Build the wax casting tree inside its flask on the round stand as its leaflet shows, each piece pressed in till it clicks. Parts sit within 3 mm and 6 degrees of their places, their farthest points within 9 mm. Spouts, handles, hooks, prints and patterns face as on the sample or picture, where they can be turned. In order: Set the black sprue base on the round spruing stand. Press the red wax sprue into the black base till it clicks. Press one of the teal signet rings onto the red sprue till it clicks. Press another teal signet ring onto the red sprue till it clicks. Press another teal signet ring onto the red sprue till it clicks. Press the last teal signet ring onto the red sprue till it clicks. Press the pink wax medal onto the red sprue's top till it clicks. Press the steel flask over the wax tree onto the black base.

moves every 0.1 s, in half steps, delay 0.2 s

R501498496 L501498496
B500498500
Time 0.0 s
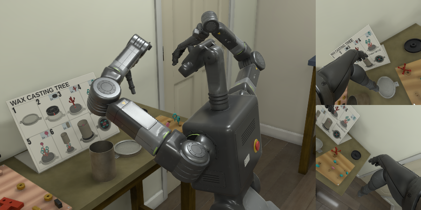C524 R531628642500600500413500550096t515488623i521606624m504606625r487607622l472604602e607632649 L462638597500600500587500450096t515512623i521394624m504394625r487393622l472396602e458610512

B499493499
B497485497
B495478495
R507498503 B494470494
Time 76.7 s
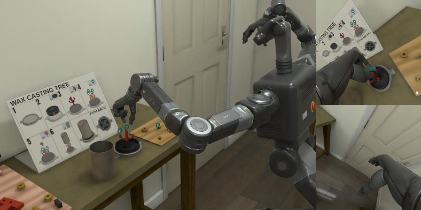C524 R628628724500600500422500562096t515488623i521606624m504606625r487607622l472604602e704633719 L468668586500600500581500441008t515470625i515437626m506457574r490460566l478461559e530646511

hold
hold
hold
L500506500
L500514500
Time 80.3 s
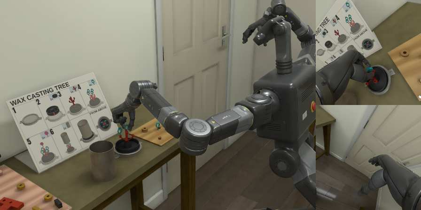C524 R628628724500600500422500562096t515488623i521606624m504606625r487607622l472604602e704633719 L465676587500600500581500441007t515469625i516438625m506456574r490460566l478461559e529648512

Lt500494500i501505500
Lt500495500i501505500
Lt500495500i501505500
Lt500495500i500505500
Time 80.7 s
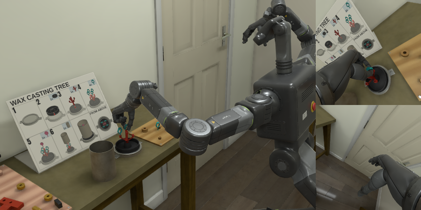C524 R628628724500600500422500562096t515488623i521606624m504606625r487607622l472604602e704633719 L465676587500600500581500441000t515462625i517444626m506456574r490460566l478461559e529648512

Lt500496499i500502499m500500499r500500499
Lm500500498r500500498l501500499
Lt500497498m500500497r500500497l501500498
Lt500496499i500504499
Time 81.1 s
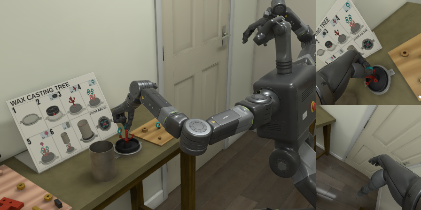C524 R628628724500600500422500562096t515488623i521606624m504606625r487607622l472604602e704633719 L465676587500600500581500441000t515459625i516446626m506456573r490460565l479461559e529648511

Lt500496499
Ll500500499
L502496500m500500499
hold
hold
L500496500
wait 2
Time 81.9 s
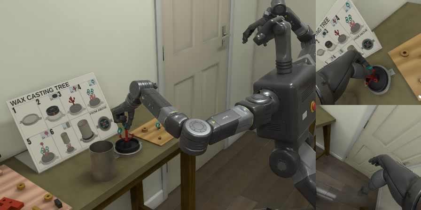C524 R628628724500600500422500562096t515488623i521606624m504606625r487607622l472604602e704633719 L465676587500600500581500441000t515459625i516446626m506456570r490460563l479461557e529648511

hold
L502496500
hold
hold
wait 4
